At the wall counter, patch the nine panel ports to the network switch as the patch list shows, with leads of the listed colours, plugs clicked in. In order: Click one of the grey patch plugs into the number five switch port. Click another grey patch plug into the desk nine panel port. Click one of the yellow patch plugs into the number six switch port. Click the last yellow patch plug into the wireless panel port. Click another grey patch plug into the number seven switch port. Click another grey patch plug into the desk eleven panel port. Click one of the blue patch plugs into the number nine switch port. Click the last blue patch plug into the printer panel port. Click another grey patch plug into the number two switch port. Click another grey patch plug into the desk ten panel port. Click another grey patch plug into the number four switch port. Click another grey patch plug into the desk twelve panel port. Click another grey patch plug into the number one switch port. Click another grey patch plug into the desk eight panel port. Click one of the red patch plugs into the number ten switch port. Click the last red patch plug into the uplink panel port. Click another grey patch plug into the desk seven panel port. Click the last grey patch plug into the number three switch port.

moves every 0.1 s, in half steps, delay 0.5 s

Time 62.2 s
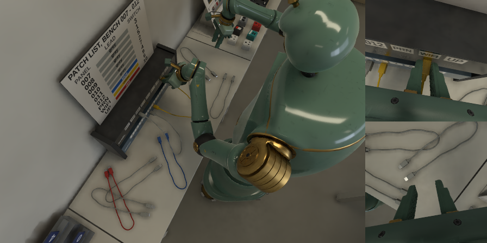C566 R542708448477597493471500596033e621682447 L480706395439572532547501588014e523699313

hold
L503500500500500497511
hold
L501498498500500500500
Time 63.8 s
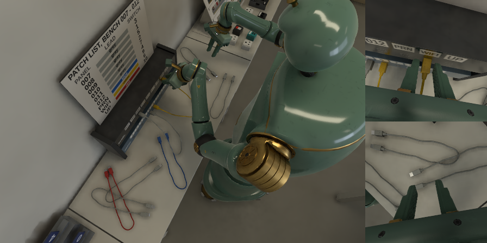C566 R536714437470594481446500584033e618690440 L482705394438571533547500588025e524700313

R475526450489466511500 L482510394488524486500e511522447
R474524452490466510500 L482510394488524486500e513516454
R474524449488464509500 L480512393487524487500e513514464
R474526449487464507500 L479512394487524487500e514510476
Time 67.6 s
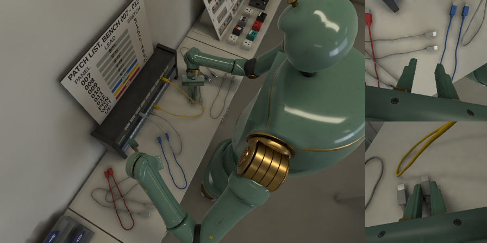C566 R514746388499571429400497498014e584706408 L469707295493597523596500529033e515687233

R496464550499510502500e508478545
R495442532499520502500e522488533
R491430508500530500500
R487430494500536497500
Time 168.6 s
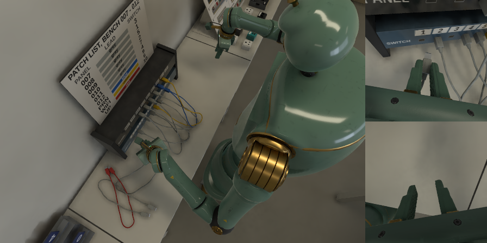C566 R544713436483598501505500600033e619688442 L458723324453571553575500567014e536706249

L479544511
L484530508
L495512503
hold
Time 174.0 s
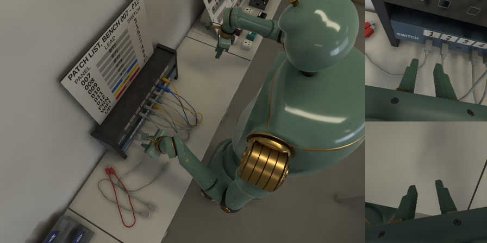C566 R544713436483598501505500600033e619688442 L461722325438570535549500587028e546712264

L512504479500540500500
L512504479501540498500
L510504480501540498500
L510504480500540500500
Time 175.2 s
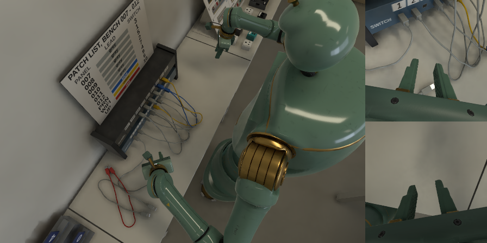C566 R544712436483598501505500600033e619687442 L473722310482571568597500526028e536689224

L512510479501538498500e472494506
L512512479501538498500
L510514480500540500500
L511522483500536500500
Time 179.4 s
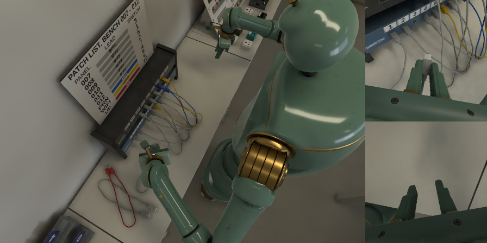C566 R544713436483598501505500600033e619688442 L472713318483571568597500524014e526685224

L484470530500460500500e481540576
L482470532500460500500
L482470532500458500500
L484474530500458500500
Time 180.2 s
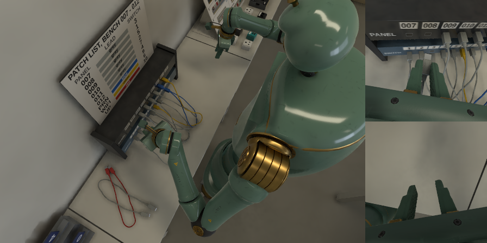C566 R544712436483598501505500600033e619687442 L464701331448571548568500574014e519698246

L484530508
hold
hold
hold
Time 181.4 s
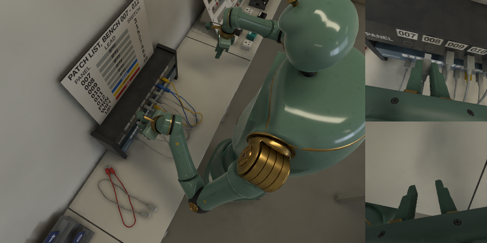C566 R544713436483598501505500600033e619688442 L458706339437571533547500588014e518704263

L491500505
L491500505
L491500505
L489500504
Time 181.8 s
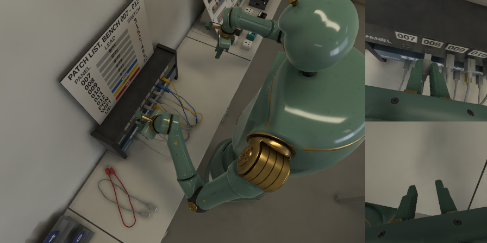C566 R544713436483598501505500600033e619688442 L457706339438571533547500588014e517703264

L487500507
L485500506500500500500
L487500507
L483500509
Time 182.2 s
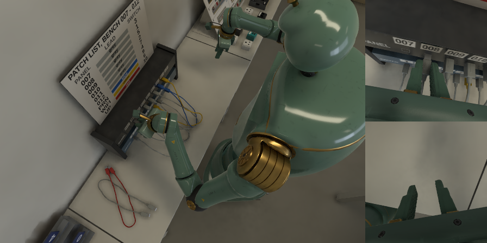C566 R544712436483598501505500600033e619688442 L455706341438571533547500588014e516703265

L483500509
L493500502
L497500500
L501500498
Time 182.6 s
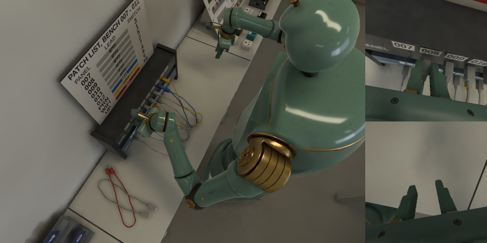C566 R544712436483598501505500600033e619688442 L453706341439572533547500588014e515703266

L504500498
L504500498
hold
hold
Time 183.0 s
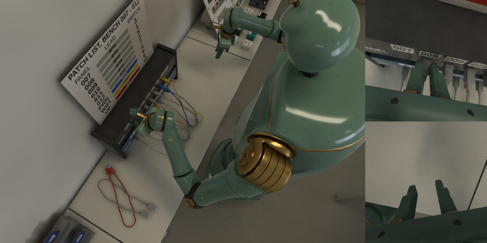C566 R544712436483598501505500600033e619688442 L452706342439572533547500588014e514702267

L504500498498500499511
hold
hold
hold
L508490493
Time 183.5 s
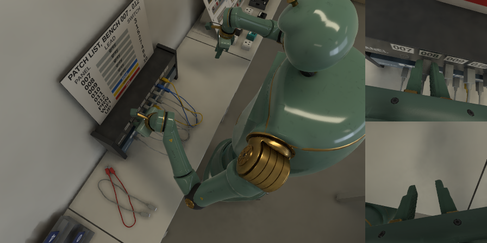C566 R544713436483598501505500600033e619688442 L452706342438571533547500588014e514703266

L525466484
L534462466500504500500
L526484441500508500500
L506514418500512500500
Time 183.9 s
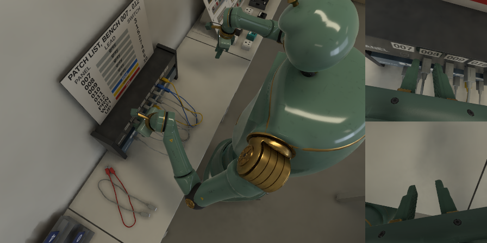C566 R544712436483598501505500600033e619688442 L453707341438571533547500588025e515703267

L486540410500516500500
L473552415500518500500
L462556422500518500500
L453556427500518500500
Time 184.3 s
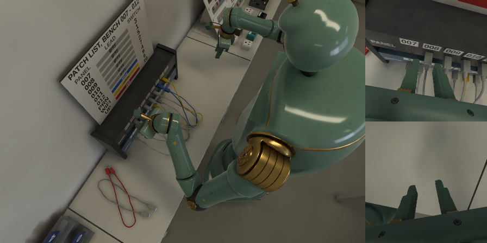C566 R544713436483598501505500600033e619687442 L458701337439571534548500587025e516703265

L443556430500516500500
L437554438502516501500
L429554444502516501500
L424552451500516500500
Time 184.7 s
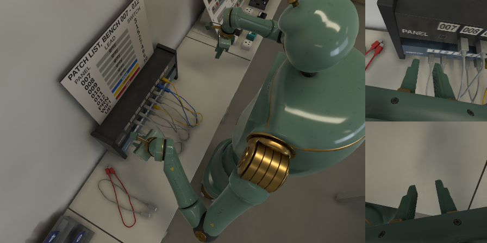C566 R544712436483598501505500600033e619688442 L454709319443571541558500582025e521697242

L421550455500514500500
L427552463500512500500e463502527
L443560476500510500500
L466552488
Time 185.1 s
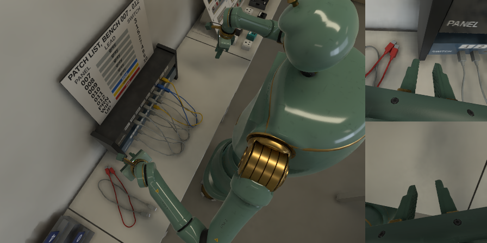C566 R544712436483598501505500600033e619688442 L442721306448571548567500574025e522688229

L487530497500502500500
hold
hold
hold
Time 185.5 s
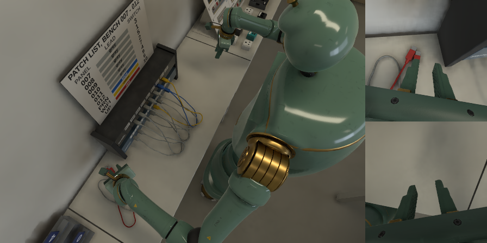C566 R544713436483598501505500600033e619688442 L426732297453571552574500567025e515685231

hold
L506520499
L508538496
L503540502500498500500
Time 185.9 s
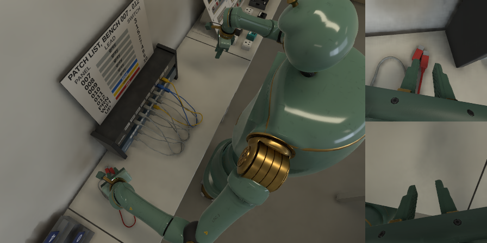C566 R544712436483598501505500600033e619688443 L423738296453571553575500566025e513687235

L493526512
L484512520
L480504522
L486500514
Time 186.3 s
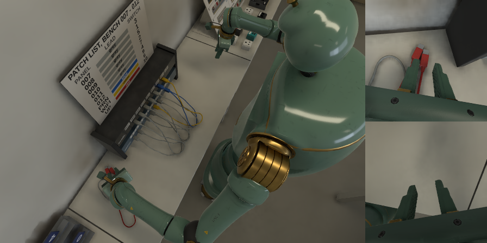C566 R544712436483598501505500600033e619688443 L423740296453571553575500566025e513688235

hold
hold
hold
L501500498500500500475
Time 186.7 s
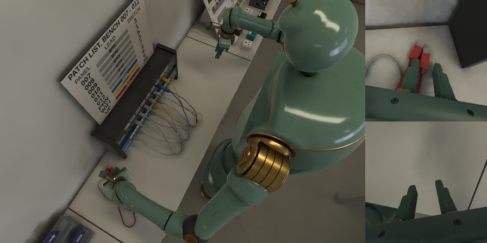C566 R544713436483598501505500600033e619688443 L421745298453571553575500567025e512691240

hold
hold
L500498500
hold
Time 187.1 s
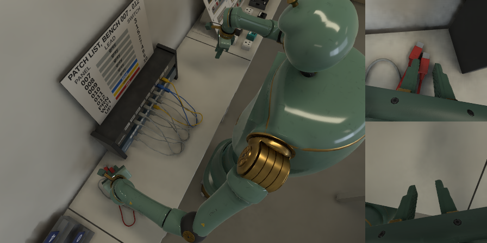C566 R544712436483598501505500600033e619688443 L420745300453571553575500567025e511691242

hold
hold
L516476482500502500500
L532452462500504500500
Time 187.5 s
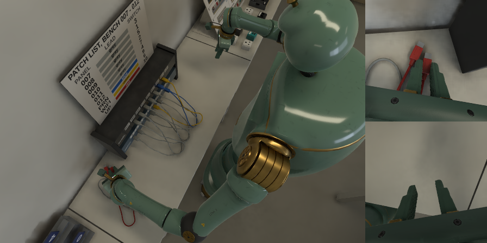C566 R544712436483598501505500600033e619688443 L420745300453571553575500567014e511691242

L544436448499502502500
L547432440499500502500
L546430435496496502500e540436417
L547428433496494502500e542428421
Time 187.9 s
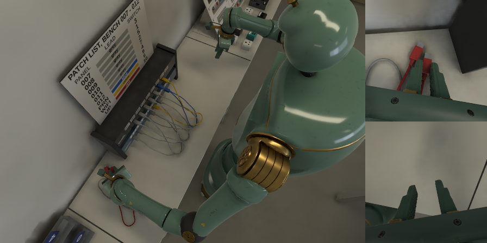C566 R544713436483598501505500600033e619688443 L420745300453571553575500567014e511691242

L549428431496494502500e544422428
L549428434496496502500e549426437
L549428434496496502500e561448451
L549428434496494499500e573476466
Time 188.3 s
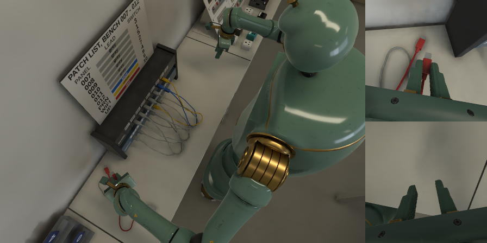C566 R544712436483598501505500600033e619688442 L429732288452571552575502566014e517683227

L549428431494494501500e580490476
L547428430496494502500
L547428430496494502500
L548428429494492501500
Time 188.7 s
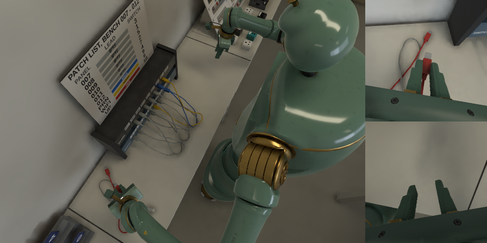C566 R544712436483598501505500600033e619688442 L439718274449572547572506569014e526668212

L549428431494494501500e567510502
L549428431496494502500e559526513
L549428431496494502500e551522512
L546434435494494501500e539510508
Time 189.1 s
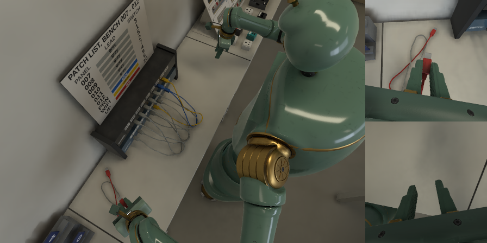C566 R544712436483598501505500600033e619688442 L449703260446572543569509572014e542665206

L531458458e522504504
hold
L501498496500498500500
hold
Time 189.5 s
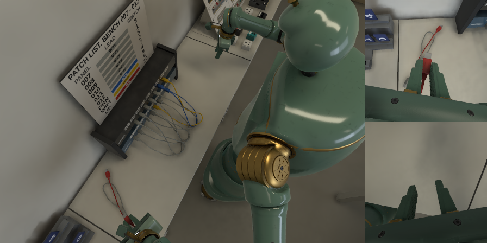C566 R544712436483598501505500600033e619688442 L459688246443573538565512575014e556666207

hold
hold
hold
hold
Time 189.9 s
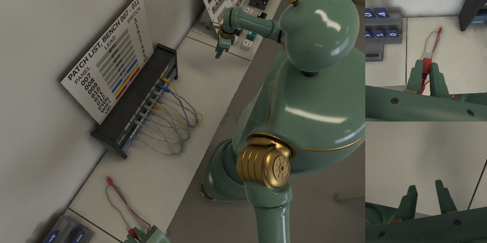C566 R544712436483598501505500600033e619688442 L464681239442574535564514576014e562668208

L485506544505496504500
L470512586511490509500
L462514610514488511500
L464514611516486512500
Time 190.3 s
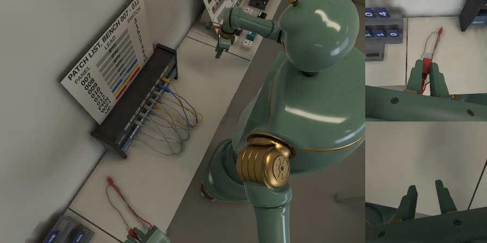C566 R544712436483598501505500600033e619688442 L464681239442574535563514576014e562668208

L466512611516486512500e452536516
L468512609514488514500e443540524
L465514610514488514500
L465514610514486514500
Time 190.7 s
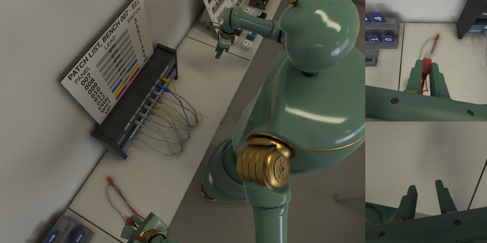C566 R544712436483598501505500600033e619688442 L460683250438570536560512579014e559670208

L468512609514486514500e431556555
L469504608513488513500e429562571
L478476600508490506500e415546573
L488444587503492500500e396518568
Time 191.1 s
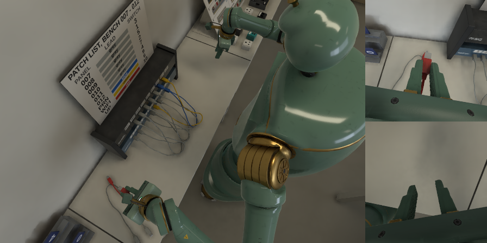C566 R544712436483598501505500600033e619688442 L453686272429561536551509586014e549676212

L500414561497496490500
L510398539494500485500
L515392527492500481500
L516392525492500481500
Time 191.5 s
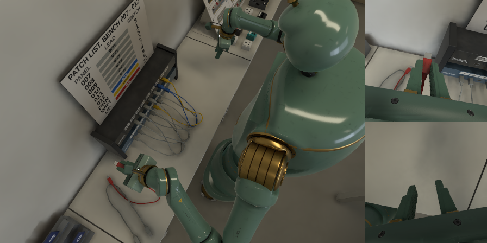C566 R544712436483598501505500600033e619688442 L446688294421552534542504591014e534687222

L513390525491502483500
L514390524491502483500
L516392522492500481500
L516394522494500482500
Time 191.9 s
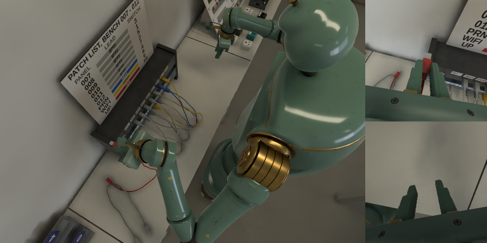C566 R544712436483598501505500600033e619688442 L447671306424558530540504592014e511685234

L512404520494502485500
L510414516496502486500e485392516
L507428511496500489500e497404508
L507434508497500490500e502414507
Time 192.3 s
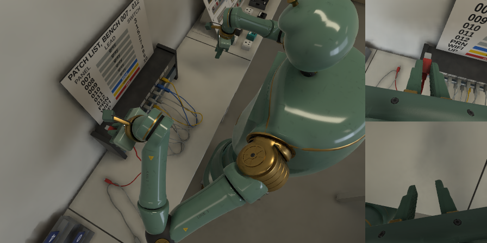C566 R544713436483598501505500600033e619688442 L450649311432569525540506592014e489661240

L507438508497500490500e508422509
L505442507498500493500e511428509
L503462505
hold
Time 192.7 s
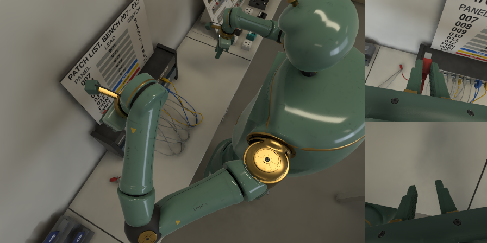C566 R544713436483598501505500600033e619688442 L452630315440577522541506591014e481635245

L500498500500500500500
hold
L501500498
hold
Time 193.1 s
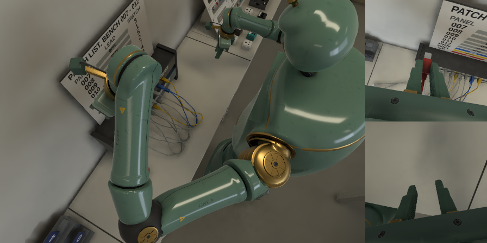C566 R544713436483598501505500600033e619688442 L453618316444581520541506591014e483618247

hold
hold
hold
hold
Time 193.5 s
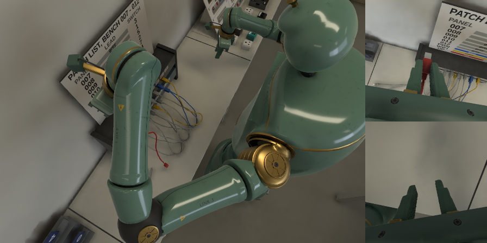C566 R544712436483598501505500600033e619688442 L453618316444581520541505591014e483616247

hold
hold
hold
hold
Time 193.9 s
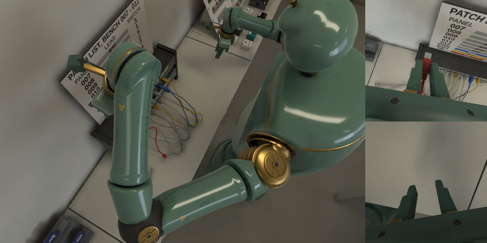C566 R544712436483598501505500600033e619688443 L453618316444581520541505591014e483616247

hold
hold
hold
hold
